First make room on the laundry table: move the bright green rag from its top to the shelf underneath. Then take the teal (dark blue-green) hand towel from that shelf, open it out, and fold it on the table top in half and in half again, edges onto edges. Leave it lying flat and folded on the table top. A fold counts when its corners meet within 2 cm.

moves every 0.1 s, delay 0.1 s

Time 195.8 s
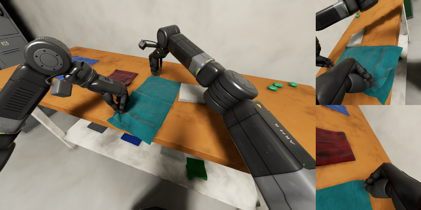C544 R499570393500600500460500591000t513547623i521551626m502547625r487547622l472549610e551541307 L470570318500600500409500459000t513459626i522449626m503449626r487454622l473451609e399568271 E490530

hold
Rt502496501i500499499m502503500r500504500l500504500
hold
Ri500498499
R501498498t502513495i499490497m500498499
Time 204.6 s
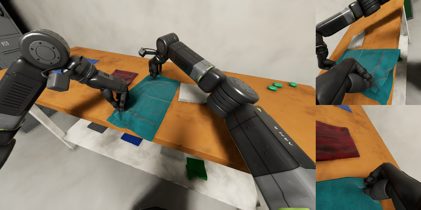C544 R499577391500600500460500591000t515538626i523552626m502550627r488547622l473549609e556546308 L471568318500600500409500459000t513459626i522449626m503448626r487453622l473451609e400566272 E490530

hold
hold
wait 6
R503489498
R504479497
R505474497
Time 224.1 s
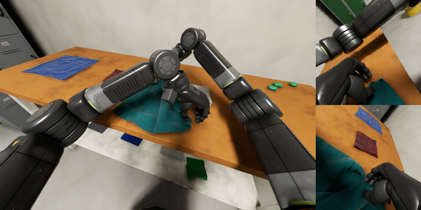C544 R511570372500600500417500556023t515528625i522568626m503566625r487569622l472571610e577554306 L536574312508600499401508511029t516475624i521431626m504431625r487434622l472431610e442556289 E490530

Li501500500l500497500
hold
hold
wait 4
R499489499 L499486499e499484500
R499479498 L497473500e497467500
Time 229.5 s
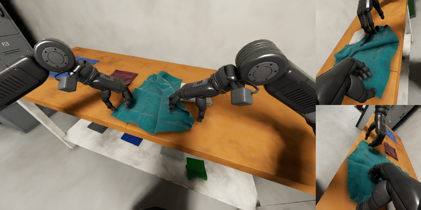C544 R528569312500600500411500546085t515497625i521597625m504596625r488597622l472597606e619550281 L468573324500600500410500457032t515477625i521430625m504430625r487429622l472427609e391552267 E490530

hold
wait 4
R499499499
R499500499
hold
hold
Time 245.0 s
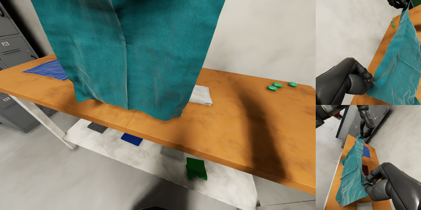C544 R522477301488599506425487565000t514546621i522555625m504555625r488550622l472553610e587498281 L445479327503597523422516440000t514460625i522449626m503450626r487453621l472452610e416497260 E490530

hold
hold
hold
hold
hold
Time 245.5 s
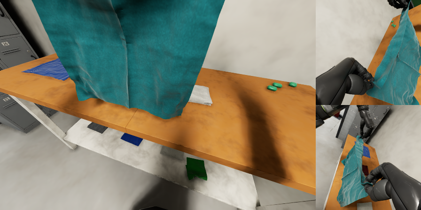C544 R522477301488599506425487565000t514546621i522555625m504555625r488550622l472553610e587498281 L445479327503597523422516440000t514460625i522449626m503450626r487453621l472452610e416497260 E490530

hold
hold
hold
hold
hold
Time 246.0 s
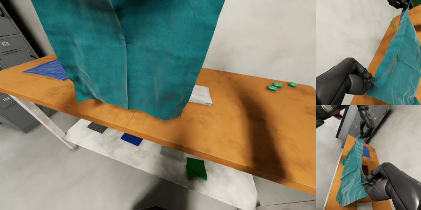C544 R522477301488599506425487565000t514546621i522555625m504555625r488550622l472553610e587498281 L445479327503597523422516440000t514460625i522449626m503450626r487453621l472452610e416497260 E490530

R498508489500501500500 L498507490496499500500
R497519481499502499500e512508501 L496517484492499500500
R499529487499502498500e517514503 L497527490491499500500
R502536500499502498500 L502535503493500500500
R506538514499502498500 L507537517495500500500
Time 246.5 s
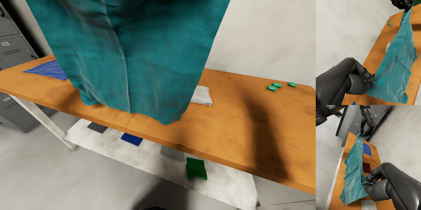C544 R521486296490599506426489566000t514546621i522555625m504555625r488550622l472553610e591501282 L444487323502599513423510437000t514460625i522449626m503450626r487453621l472452610e410502261 E490530

R509536523 L509536525
R510532527500501499500 L511532527
R510530528 L511530527501499501500
R510530528 L510529528
R511531530500501500500 L510530529e506514511
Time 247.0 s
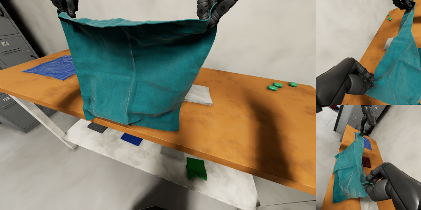C544 R526505309492600505427490568000t514546621i522555625m504555625r488550622l472553610e600514286 L449506336501599510423508437000t514460625i522449626m503450626r487453621l472452610e408513268 E490530

R511530530 L510530529501499500500
R510530530 L510530529
R510530530e513521499 L510530529
R510530530e512519499 L510529529501499500500
R511531530501501500500e509521500 L510530529
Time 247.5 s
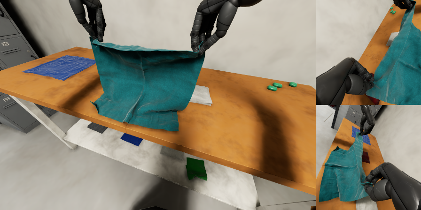C544 R531522326492600505428491569000t514546621i522555625m504555625r488550622l472553610e606527288 L454522353501599511424508436000t514460625i522449626m503450626r487453621l472452610e412520274 E490530

R510530529 L509529528501499500500
R510530530 L509530529502498500500
R510528530 L510528529503498499500
R510528530500501500500 L510527529505496499500
R510527531 L510526529507495498500
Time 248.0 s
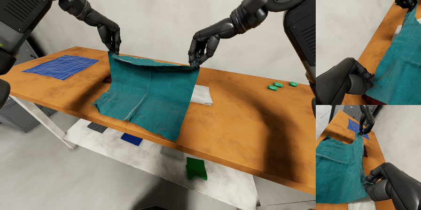C544 R537538342492600506428490569000t514546621i522555625m504555625r488550622l472553610e610537288 L460538369501599514426510434000t514460625i522449626m503450626r487453621l472452610e422527281 E490530

R510526532 L510526529509493497500
R511526533501500500500 L510526530510492497500
R511526533 L510526530510492497500
R511526533501501500500e494509505 L510525530510492497500e512516506
R510525533 L510526530511492496500e514516507
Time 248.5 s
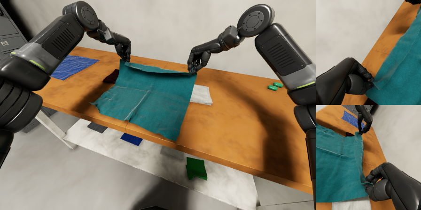C544 R543553360492599506429490570000t514546621i522555625m504554625r488550622l472553610e609545290 L466553386503596529436524427000t514460625i522449626m503450626r487453621l472452610e426536285 E490530

R510525532 L510525530511492496500
R510525532 L510525529510492497500
R511525531501500500500 L510524528510492497500
R509519525 L509519523508494497500
R506514518501501500500 L506515516507495498500
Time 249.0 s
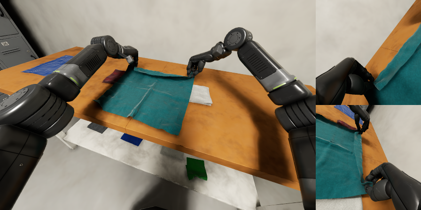C544 R549567378491599506429490570000t514546621i522555625m504554625r488550622l472553610e603549294 L471566404503589546448541425000t514460625i522449626m503450626r487453621l472452610e438545288 E490530

R502506509 L503507506e534498500
R500501502 L499502500
R499498499501500500500
hold
hold
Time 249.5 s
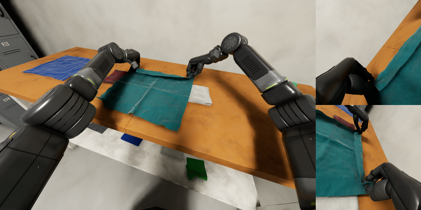C544 R550570382491599507430489570000t514546621i522555625m504554625r488550622l472553610e600551296 L472570408503586550451545425000t514460625i522449626m503450626r487453621l472452610e451545289 E490530

hold
hold
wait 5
R495491489499501499500 L496491489498504500500
R491484480498502498500 L492485480496508500500
R488478472497503496500 L487480472495511500500
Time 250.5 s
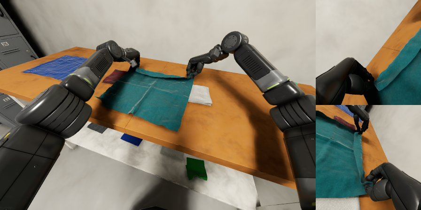C544 R549568380492599506430490571000t514546621i522555625m504554625r488550622l472553610e601550295 L472567406504587549448543426000t514460625i522449626m503450626r487453621l472452610e448545289 E490530

R485476467497504496500 L485480467493513500500
R485477464497504497500 L486478466492513501500
R486480464498503498500 L487479465492511503500
R485483463498501498500 L487482464491509504500
R484484462498501499500e507491494 L485484464490507504500
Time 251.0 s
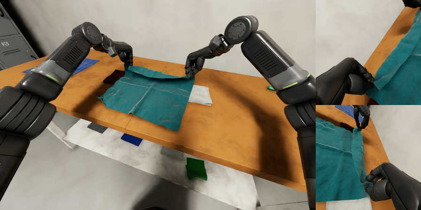C544 R542558363498600502434497575000t514546621i522555625m504554625r488550622l472553610e606546292 L465558390510593536433533434000t514460625i522449626m503450626r487453621l472452610e428545287 E490530

R483488461 L485489464490506504500
R483492460499501500500 L485492463490506504500e479494491
R483499461 L485498463491506504500e477497490
R483505461 L485504463492506503500
R484511461 L486511465492506502500
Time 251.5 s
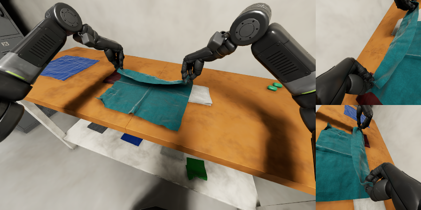C544 R534555342498600501436498576000t515547621i522555625m504554625r488550622l472553610e610543289 L458555371505598519424517437000t514460625i522449626m503450626r487453621l472452610e415543282 E490530

R484514462 L486513466492507502500
R485516463500501500500 L487514467492507502500
R485518463 L487516468493508503500
R486519466499501499500 L488517471494508503500
R487520469 L489518472494508502500
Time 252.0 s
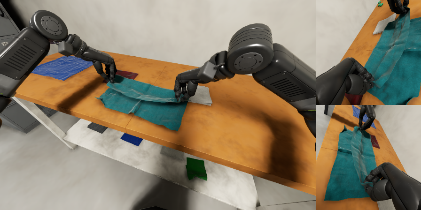C544 R526563323498600501436498577000t515547621i522555625m504554625r488550622l472553610e613545286 L451563354502600506416505446000t514460625i522449626m503450626r487453621l472452610e403548276 E490530

R489518475 L492515478495507501500
R493513482500501500500 L494511484497506501500
R496507490 L497505491498504501500e496500496
L499501496
R500499499
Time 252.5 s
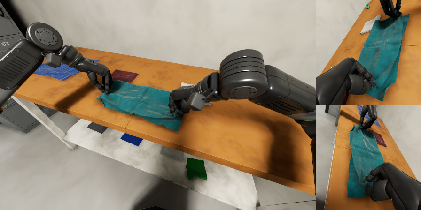C544 R522571314499600501437499578000t515547621i522555625m504554625r488550622l472553610e613547287 L448569345500600500411500455000t514460625i522449626m503450626r487453621l472452610e397553272 E490530

hold
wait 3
R500499500 L500499499
hold
hold
hold
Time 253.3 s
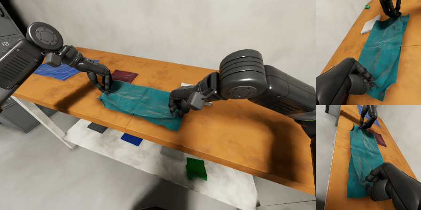C544 R522571314499600500437499578000t515547621i522555625m504554625r488550622l472553610e613547287 L448569345500600499411500455000t514460625i522449626m503450626r487453621l472452610e397552272 E490530

R498503495 L498504496
R496506491 L497509492
R495508489 L496512490
R495508490e499500501 L496510491
R497509492 L497511494
R499509496 L499510496
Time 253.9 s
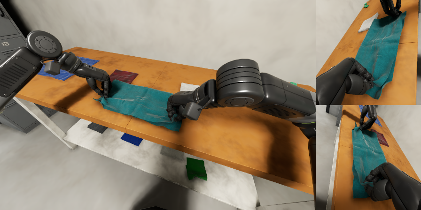C544 R520574310499600500437499578000t515547621i522555625m504554625r488550622l472553610e612548288 L446574342500600499411500455000t514460625i522449626m503450626r487453621l472452610e394556269 E490530

R500506498 L500506498
hold
L500499499
hold
R500499499
R500500499
L500500499
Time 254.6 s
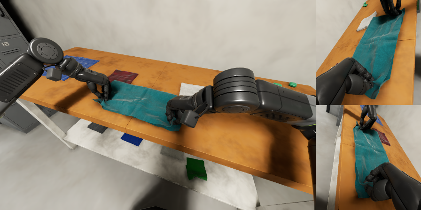C544 R520577310499600500437499578000t515547621i522555625m504554625r488550622l472553610e613549287 L446577341500600499411500455000t514460625i522449626m503450626r487453621l472452610e393558268 E490530

hold
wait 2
Rt504518491i498486495m500495497r500502500l500501500 Lt505470485i497517492m502506496r500497501l500497500
R501499497t502503498i498497498m500503499r500508500l499506500 L499499497t503490495i498501498m501494499r500489501l497488501
R502499495t501485502i499509500m500512500r500519501l500514500 L497499495t501515500i499483500m501479501r499478502l498477501
R503499492t501478503i499514500m500513500r500514500l501517500 L495499493t502524501i500479500m500477500r500472501l500476500
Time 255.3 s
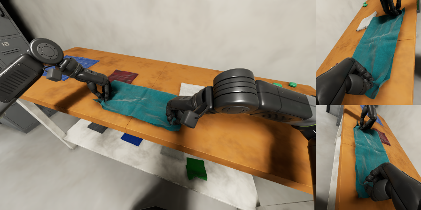C544 R520577309499600500437499578000t514546621i522555625m504555625r488553622l472554609e613549287 L446578341500600499411500455000t513459624i521447626m504447625r487450622l472448610e393558268 E490530

R504499491t501476504i500514501m500512501r500508499 L494499491t502527501i500479499m500481500r501481500l502486499
R504499490t500487502i500508501m500506501r500505499 L494499490t500514500i500488499m500492499r501493498l502493499
R504499489t500496500i500502500l500502500 L494499490t500504500i500496500r500499498l501496499
R505499489t500501500r500503500 L493499490t500499500
R505499490i500499500 L493499491r500499500
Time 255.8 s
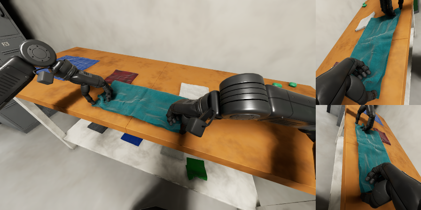C544 R522577305499600501437499578032t515523624i521570626m504570625r487569622l473571610e615549285 L443578337500600499411500455044t515483625i521424625m504424625r487425622l472424610e389559265 E490530

R504500491m500499500 L495499492
R503500493 L496499493
R502500495 L497499495
R501500496 L498500497
hold
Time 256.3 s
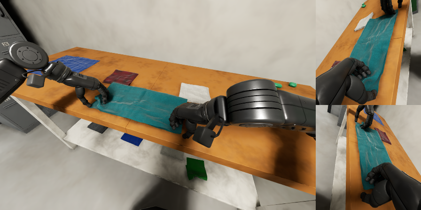C544 R524578301499600501437499578030t515524625i521569626m504569625r487570621l473571610e617549283 L440578334500600499411500455042t515482625i521424626m504424625r487424622l472423609e387559262 E490530

hold
hold
Li500501499
L499499499
R500500499m501500500 L498500499
R500501499 L496500498
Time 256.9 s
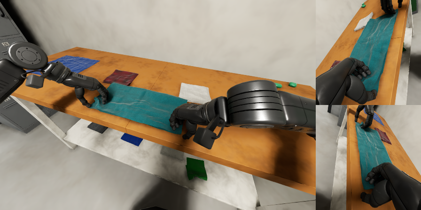C544 R524578301499600501437499578030t515524625i521569626m504569625r487570621l473571610e617549283 L440578333500600499411500455042t515482625i521425625m504424625r487424622l472423609e386559261 E490530

L494500497
R500500499 L493500497
L493500498i500500501
L493501498m500502501
Rm499500500 L493500498
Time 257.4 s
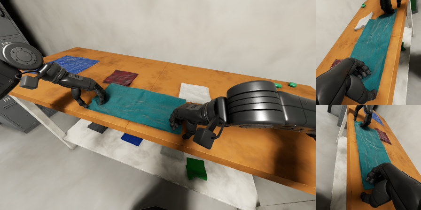C544 R524578301499600501437499578030t515524625i521569625m505569625r487570621l473571610e617549284 L437578333501600500411500455042t515481625i521424626m504424625r487424622l472423609e385560260 E490530

L493501497
L492501497
R500500500500500499500 L493501498
Li500501499m500503499
Lm500504499
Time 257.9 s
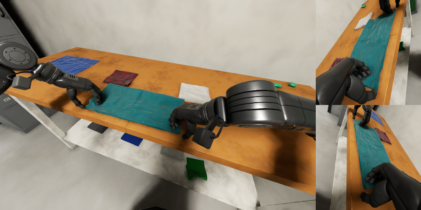C544 R524578301499600501437499578031t515524625i521570626m504570625r487570621l473571610e617549284 L434578332501600500411501455043t515481625i521425626m504423626r487424622l472423609e384560259 E490530

Ri500498500
Ri500498499m500498500 Lm499504499
L499498499500500500500
L498495498m499504500
L496494496500499501500
L494494494m500499501
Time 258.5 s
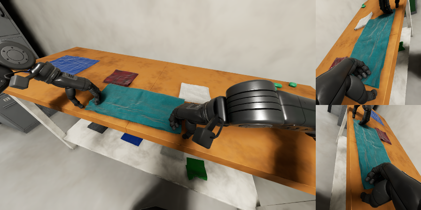C544 R524578301500600501437499578029t515524625i521568625m504569625r487570621l473571610e617549284 L433577331501600499411501455040t515481625i521425625m504427625r487424622l472423609e384560258 E490530

Ri500501501 L493497494m501498500
L495501496
R500500499 L498504497
Ri500501500 L500504499m500499500
Rm500501500 L500502499
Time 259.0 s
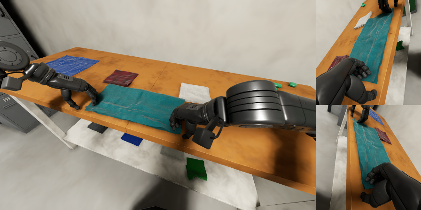C544 R524578301500600501437499578029t515524625i521568625m504568625r487570621l473571610e617549284 L430578330500600499411500454041t515481625i521425625m504425625r487424622l472423609e382560256 E490530

Ri500502500
hold
hold
R500492499t500499500i500503500m501502500r500501500l500502500 L504488499500501500500t500495500i500504501m500504501r500505500l500505500
R500484501500499500500 L510476498500502500500
R501480506500497500500i500501500m500501500 L525474494500505500500t500499500i500501500m500501500
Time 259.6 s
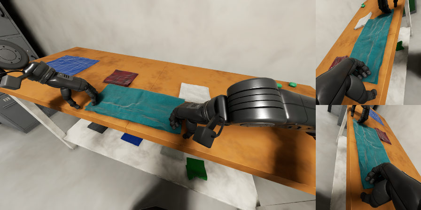C544 R524576301500600501437499578031t515524625i521571625m504570625r487570621l473572610e617548284 L431575330500600499411500455037t515479625i521427626m504427626r487427622l472425609e383559256 E490530

R502482511500495500500 L540481491500508500500t500493499i500504499m500502499r500506500l501505500
R502486517500492500500i500499500 L550486489500511500500t500499500i500501500r500501500l501500500
R503491522500491500500 L551489489500511500500i500501500r500499500e518494520
R503494524500490500500 L552491489501511500500l500498500e520493521
R502495523500490501500 L551491489501511500500e522494521
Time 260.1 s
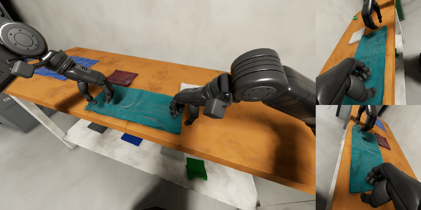C544 R525569310500600500428500569032t515523625i521571625m504571625r487571622l473573610e616547284 L454567325500600499404500470031t515476624i521430625m504430625r487430622l473428609e390556265 E490530

R502495523500490500500 L551491488500511500500e526495522
R502495524500489500500 L551493488500511499500e528495522
R502495525500489500500 L552497487500510499500
R502496524500490500500 L550502486500509500500
R501496525501490500500 L550503484500510500500
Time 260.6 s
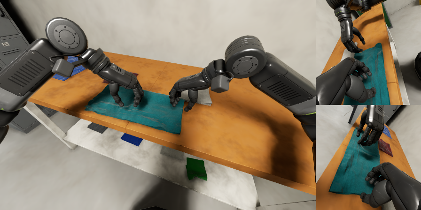C544 R526567323500600499416500554032t515523625i521570625m504571625r487571622l473573610e614549286 L481564319500600500401500490032t515477625i521430625m504430625r487429622l473427609e403553276 E490530

R499498524501490500500 L550504484500509499500
R498501525500490500500 L550504485500509499500
R497504525500490500500 L550505485500509500500e535498514
R497508521500492500500 L545506486500508500500e532498511
R498510515501494500500 L537509487501507499500
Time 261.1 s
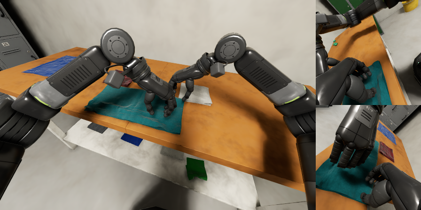C544 R525568337500600499407500538032t515523625i521570625m504571625r487571622l473573610e608551291 L508567311499600500400499507032t515477625i521430625m504430625r487429622l473427609e420553285 E490530

R498512507 L523513491501504499500
R498511502 L510515495500502499500
R498506499 L502510498
hold
hold
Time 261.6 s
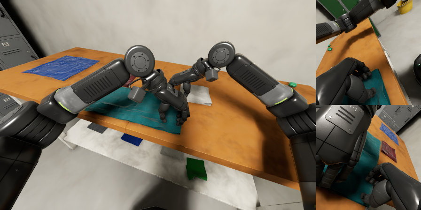C544 R525574340500600500406500534032t515523625i521570625m504571625r487571622l473573610e606554292 L517573309500600500401500513032t515477625i521430625m504430625r487429622l473427609e428556287 E490530

hold
R499504498 L499504499
R498509497500499499500 L499509499
R497510497 L499510499
R497507498e502501499 L498508499
R498504498 L498505498
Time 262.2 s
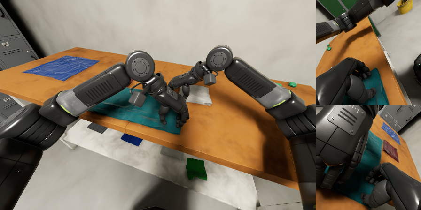C544 R524577339500600500406500533032t515523625i521570625m504571625r487571622l473573610e607555292 L517577309500600500401500513032t515477625i521430625m504430625r487429622l473427609e428558287 E490530

hold
hold
hold
hold
hold
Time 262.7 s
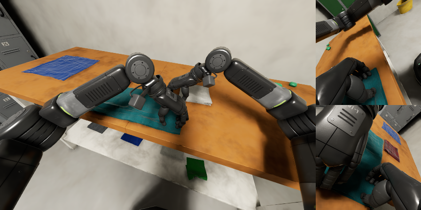C544 R524578339500600500406500533032t515523624i521570625m504571625r487571622l473573610e607555292 L517578308500600500401500513032t515476625i521430625m504430625r487429622l473427609e427559287 E490530

hold
R499501499 L499500499
L500501499
Lt499501499
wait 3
Rt500503499i500498500m500498500r500497500l500498500 Lt501496500i500502500r500504500l500504500
Rt500505500i500496500m500495500r500495500l500496500 Lt502485497i500507498m500503499r500505500l500505500
Lt503475493i499513497m500506498
R500500499i500496500m500495500r500495500l500495500 Lt503472490i499515496m500508498r500503500l500503500
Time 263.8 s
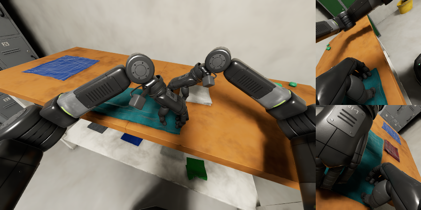C544 R524578339500600500406500533029t515525624i521569625m504569625r487568622l472571610e607555292 L517578308501600500401501512027t515473623i521432625m504431625r487432622l473431609e427559287 E490530

Rt500504500i500496500m500495500r500495500l500495500 Lt502480492i499512497m500507499r500503500l500503500
Rt500505500i500496500m500495500r500495500l500494500 Lt501488495i500509497m500507499r500505500l500505500
Rt500505500i500496500m500495500r500495500l500494500 Lt502488495i500510497m500506499r500505500l500505500
Rt500505500i500496500m500495500r500495500l500494500 Li500511497m500505499r500505500l500504500
Rt500505500i500496500m500495500r500495500l500494500 L499499499t502487494i500513496m500505499r500504500l500503500
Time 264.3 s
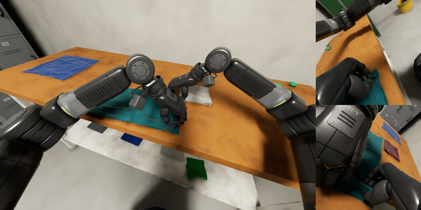C544 R524578339500600500406500533016t515530625i521563625m504561625r487561622l472563610e607555292 L517578308500600500401500513000t517454618i521441623m504440623r487438622l472437609e427559287 E490530

Rt500505500i500495500m500495500r500495500l500494500 Lt502486494m500505499r500503500l500503500
Rt500505500i500495500m500495500r500495500l500494500 Lt502485493i499514495m500505499r500503500l500503500
Rt500506500i500495500m500495500r500495500l500494499 Lt501484493i499515495m500505499r500503500l500503500
Rt499506500i500494500m500494500r500495500l501494499
Rt499508499i500493499m500494499r500495500l501495500 Lt502483492i499516494m501506498r500502500l500502500
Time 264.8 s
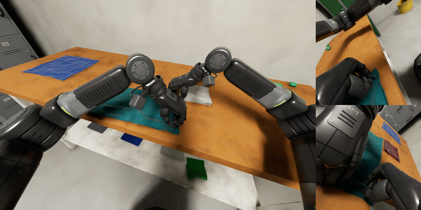C544 R524578339500600500406500533006t516535625i521558626m504554626r487553622l472554610e607555292 L517578308500600500401500513000t517454619i521441624m504443623r487443622l472442609e427559287 E490530

Rt499503499i500492499m500494499r500495500 Li498517494r500502500l500502500
Rt500511497i500493498m500497499 Lt502482492m501507498r500502500
Rt501522492i499488495m501495497 Lt502482491
Rt503534485i498484492m501492495 Lt503481491i500518493r500502499l500502500
Rt504536482i498481491m501491495 Li500519493m500508497r500503499
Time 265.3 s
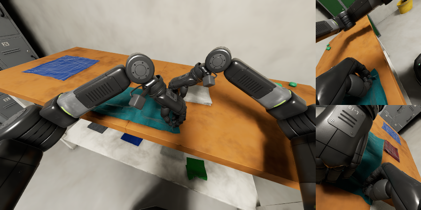C544 R524578339500600500406500533000t516539625i522553626m504550626r487547622l473549610e607555292 L517578309501600500401501512000t516454620i520441625m504444624r487446622l472444609e427559287 E490530

Lt503480490
L499501499500500501500
Lt503479489i500519492l500501500
Lm501508496r500502500
R499499499 L499499498
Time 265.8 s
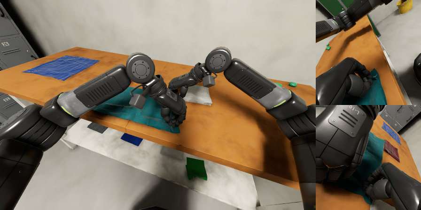C544 R524578339500600500406500533000t515541625i519554626m504550626r487547622l473549610e607555292 L517578309500600500401500512000t516454621i520442626m504445625r487448622l472446609e427558287 E490530

R499492500 L498492498
R498483500 L497483499
R497478500 L497478499
R497480499 L497480498
R498487499 L498488499
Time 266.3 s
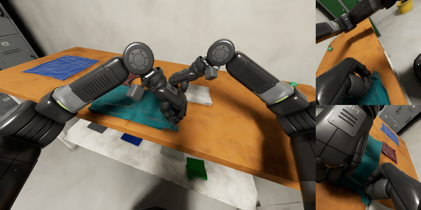C544 R523571339500600500406500533000t515541625i519555626m504550626r487547622l473549610e606553293 L516571308500600500401500512000t517454621i521442626m505445625r487448622l472447609e428555287 E490530

L499495499
hold
hold
hold
R497490500 L497490499
R495482501 L494482500
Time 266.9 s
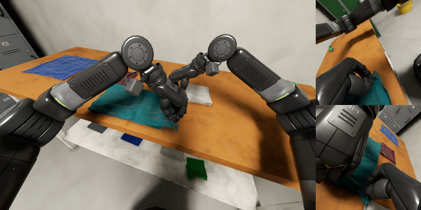C544 R523569339500600500406500533000t515541625i519555626m504550626r487547622l473549610e605551293 L516569309500600500401500513000t517454621i521442626m505445625r487448622l472447609e428554287 E490530

R493476501 L493477501
R492477501 L493477501
R494479501 L494479500
R495484500 L495484500
R497491500 L497491499
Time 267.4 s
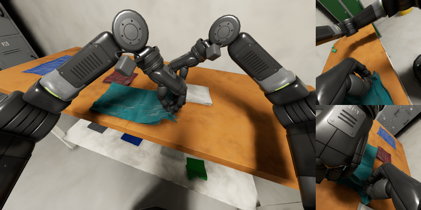C544 R520559340500600500406500533000t515541625i519555626m504550626r487547622l473549610e600546296 L513559310500600500401500512000t517454621i521442626m505445625r487448622l472447609e429548287 E490530

L498496499
hold
hold
hold
R497486499501501500500e497491501 L497487499501500499500e498491498
R495473500502501501500e493484502 L494473500501500498500
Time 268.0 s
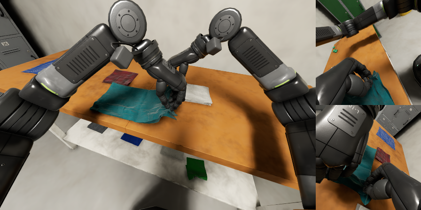C544 R520557340500600500406500533000t515541625i519555626m504550626r487547622l473549610e599545297 L512557310500600500401500513000t517454621i521442626m505445625r487448622l472447609e429547287 E490530

R492461500502500501500 L491462500501500498500
R491458501502500501500 L491458500501500498500
R491454502503500502500 L491454501502500497500
R492453501503500502500 L491454500502500497500
R494453500503500501500 L493454499502500497500
